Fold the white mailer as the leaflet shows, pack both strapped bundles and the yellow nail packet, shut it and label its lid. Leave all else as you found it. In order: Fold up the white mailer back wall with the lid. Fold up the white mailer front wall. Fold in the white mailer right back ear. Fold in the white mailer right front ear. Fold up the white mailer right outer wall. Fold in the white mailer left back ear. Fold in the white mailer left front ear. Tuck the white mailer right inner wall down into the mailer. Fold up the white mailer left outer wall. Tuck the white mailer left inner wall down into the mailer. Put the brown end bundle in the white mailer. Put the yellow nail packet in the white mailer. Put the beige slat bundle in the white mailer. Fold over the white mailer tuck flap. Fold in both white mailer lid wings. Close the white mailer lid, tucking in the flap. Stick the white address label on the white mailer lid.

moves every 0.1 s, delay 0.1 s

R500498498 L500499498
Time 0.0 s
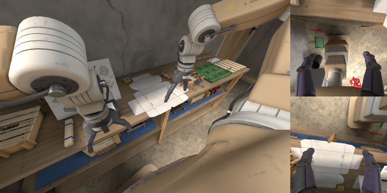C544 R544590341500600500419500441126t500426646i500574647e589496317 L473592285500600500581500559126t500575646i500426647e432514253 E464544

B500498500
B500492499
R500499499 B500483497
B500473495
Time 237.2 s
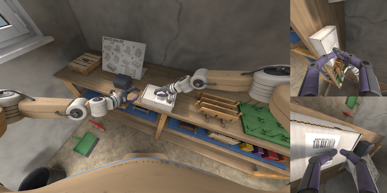C552 R526635358449578535417445501005t500489646i500511646e597553298 L493614340565541564524409534020t500518646i500482646e394566285 E500552

R510499525
R511499520
R514499513
R518499504t500496502
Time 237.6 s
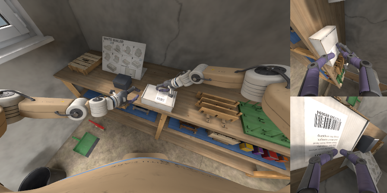C552 R530635367449578535417445501004t500490645i500511646e593554299 L493614340565541564524409534020t500518646i500482646e394566285 E500552

R521499496
R522500492t500495502
R520500489
R513500484t500495502
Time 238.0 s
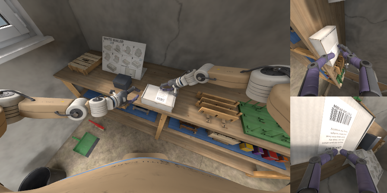C552 R538635367449578536417445501004t500490646i500511646e600553297 L493614340565541564524409534020t500518646i500482646e394566285 E500552

R506500479t500494502e515495495
R498500475
R493500472
R491500470
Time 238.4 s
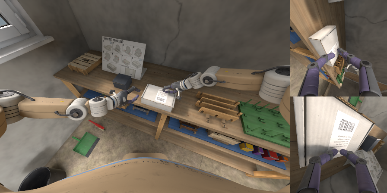C552 R540635361449578536417445501005t500489646i500511646e605551295 L492614340565541564524409534020t500518646i500482646e394565285 E500552

R490500470
R490500472
R491500474
R493500479
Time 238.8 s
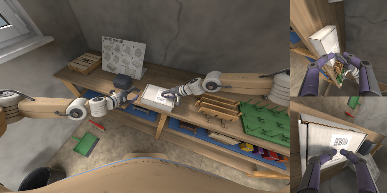C552 R537635350449578536416445501007t500488646i500511646e609551293 L492614340565541564524409534020t500518646i500482646e394565285 E500552

R496500485
R498500491t500497501
hold
R499500497t500498501
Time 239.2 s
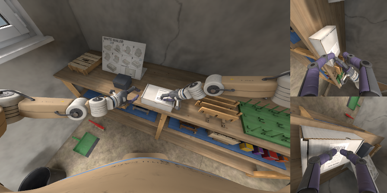C552 R535635344449578536417445501007t500488646i500511646e611552292 L492614340565541564524409534020t500518646i500482646e394565285 E500552

hold
Rt500491500i500506500 Lt500506500i500494500
R499497497t500477500i500518500 Lt500515500i500485500
R500494497t500469499i500521500
R503490497t500470499
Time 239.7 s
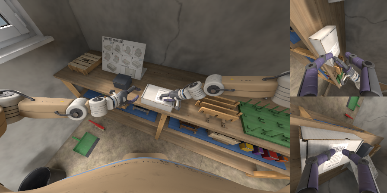C552 R534634344449578536417445501024t500480645i500520647e611552292 L493614340565541564524409534038t500528646i500474647e394565285 E500552

R506487497500500499500t500475499i500509500
R511483496501499499500t500482500
R518478494504497498500t500491500
R528473492507495495500t500508502e522479486
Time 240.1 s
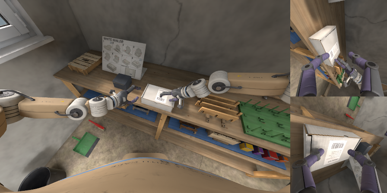C552 R538629343449578536416446500064t500452644i500532647e614549291 L493614340565541564524409534049t500533646i500467646e394565285 E500552

R537472490509493493500t500514502e527477480
R543471490511491492500t500513501e531480473
R544472489511491492500e532484469
R543472490511491492500t500503500e529486466
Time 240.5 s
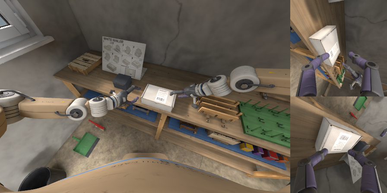C552 R555616340453578543412457482051t500465646i500533647e629539278 L492614340565541564524409534049t500533646i500467646e393565285 E500552

R539474491510492493500e524490468
R529481493507494495500e517494475
R519487495505496496500e509496485
R508493497
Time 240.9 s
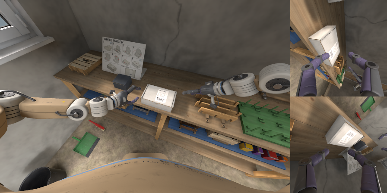C552 R567610337455576547411466470050t500466646i500533647e636537269 L492615340564541565524409534049t500533646i500467646e393566286 E500552

hold
hold
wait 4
R498498500
hold
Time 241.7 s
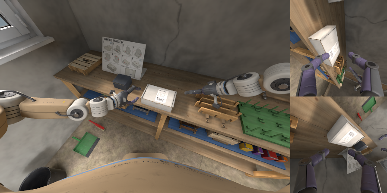C552 R569609337456576547411467469050t500466646i500533647e637536266 L492615340565541564524409534049t500533646i500467646e394566285 E500552

hold
hold
hold
hold
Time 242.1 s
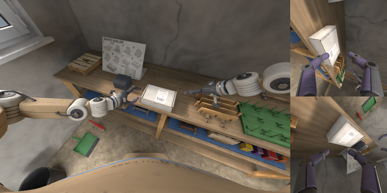C552 R569609337456576547411467469050t500466646i500533647e637536267 L492615340564541564524409534049t500533646i500467646e394566285 E500552

hold
hold
hold
hold
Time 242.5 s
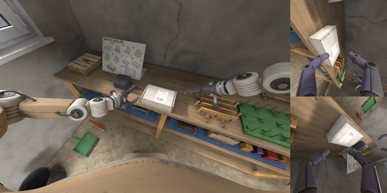C552 R569609337456576547411467469050t500466646i500533647e637536267 L492615340564541564524409534049t500533646i500467646e394566285 E500552

hold
hold
hold
hold
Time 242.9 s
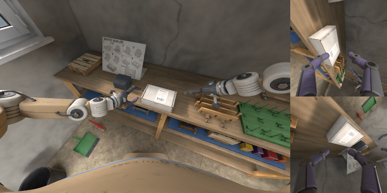C552 R569609337456576547411467469050t500466646i500533647e637536267 L492615340564541564524409534049t500533646i500467646e394566285 E500552

done
